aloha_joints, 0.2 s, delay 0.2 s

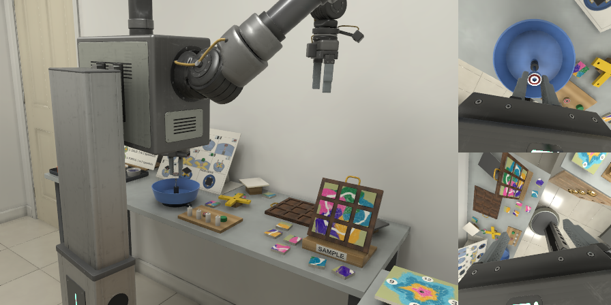R joints 153 43 -128 122 -77 42 -156, 402 -331 1338, 0 0 -100, -72 -70 0, 110. L joints 83 49 -115 111 -63 -14 0, 429 342 933, 0 0 -100, 51 -86 0, 26. Torso joints 884. Base. Camera -545 -888 1415, 70 67 -24, 69 -72 2
[1.452, 0.859, -1.999, 1.933, -1.106, -0.247, 0.001, 0.24, 2.677, 0.754, -2.230, 2.131, -1.342, 0.728, -2.717, 1.00, 0.884, 0.000, 0.000, 0.000]

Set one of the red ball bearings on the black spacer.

[1.408, 0.848, -2.002, 1.894, -1.071, -0.268, -0.031, 0.00, 2.678, 0.755, -2.230, 2.133, -1.342, 0.728, -2.717, 1.00, 0.884, 0.000, 0.000, 0.000]
